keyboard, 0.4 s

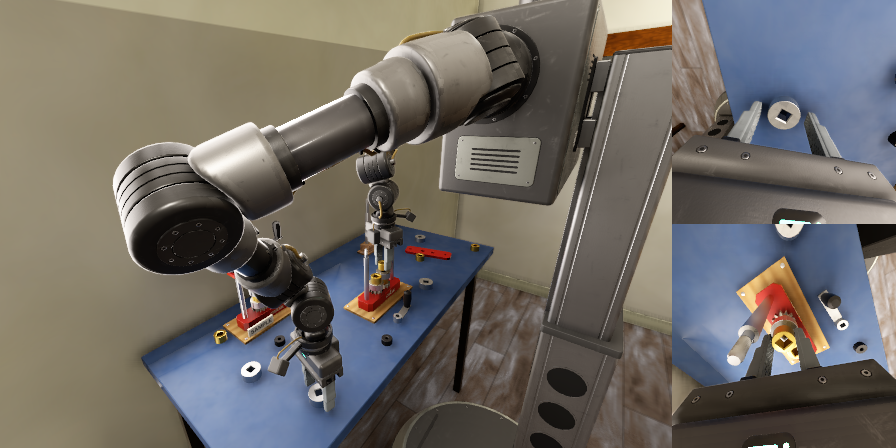R 118 443 798, 0 100 0, 52 0 -86, 30. L -59 531 450, 0 100 0, -58 0 81, 61. Base. Camera 553, -2 37 93, 100 5 0

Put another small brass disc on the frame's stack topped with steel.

R> f5 x10 L> f4
